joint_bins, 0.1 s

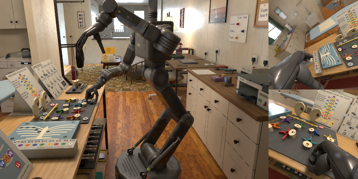R joints 12 27 -48 105 -1 -63 78, 393 -84 785, 9 33 -94, 96 -27 0, 23, tips 15 20 124, 16 72 125, 6 44 72, -10 41 64, -22 40 58. L joints 73 70 -45 111 72 -90 35, 424 356 1185, 0 1 -100, -100 0 0, 96, tips 15 12 123, 21 -106 124, 4 -106 125, -13 -107 122, -28 -104 102. Torso joints 366. Base. Camera 557 1439 1297, -29 -92 -27, -95 31 -2

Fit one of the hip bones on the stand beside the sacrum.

128 128 128 130 129 126 127 60 128 128 128 128 128 128 128 128 128 128 127 129 128 128 128 128 128 128 128 128 128 128 255 128 128 128 128 128 128 128 128 128 128 128 128 128 128 128 128 128 128 128
